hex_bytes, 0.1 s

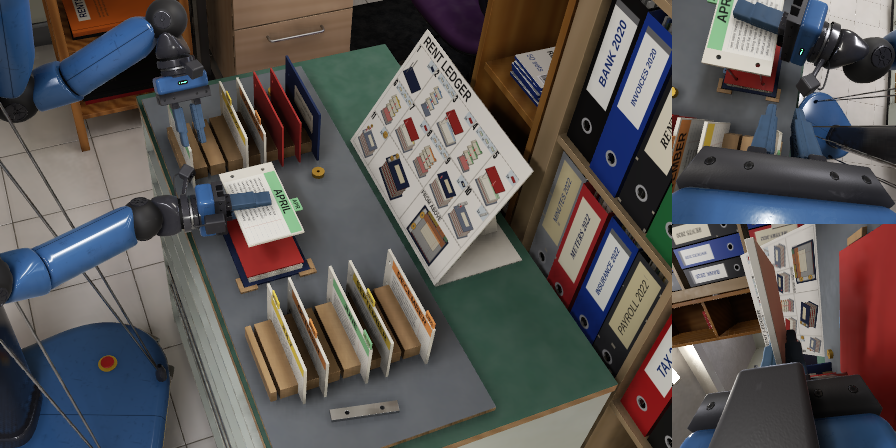R -75 1186 1082, 97 0 23, 0 100 0, 9. L -216 1143 1201, 21 82 -54, -93 0 -37, 22. Base. Camera 1309, 4 75 66, 100 -5 0

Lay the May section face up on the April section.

7FF80C806800800800FFF7868018478067C4804C47800800800
